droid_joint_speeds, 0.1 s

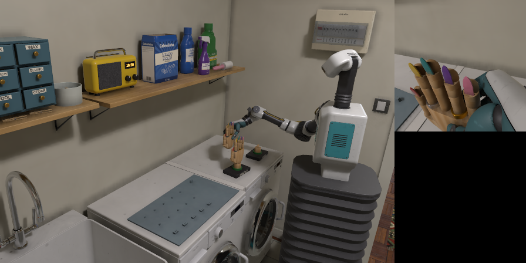R joints 21 48 86 85 -63 14, 543 -382 1042, 10 71 -70, 99 -9 5, 23, tips 15 28 124, 21 66 126, 4 65 125, -13 62 122, -28 62 109. Torso joints 430. Base. Camera 142 1418 1761, 30 -89 -35, -94 -33 3

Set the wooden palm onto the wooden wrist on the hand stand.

[-0.21, 0.52, -0.27, 0.75, 0.09, -0.46, 0.92, 0.000, 0.000, 0.000, 0.000, 0.000, 0.000, 0.000, 0.000, 0.000, 0.000, 0.000, 0.000, 0.000, 0.000, 0.000, 0.000, 0.000, 0.000, 0.00]
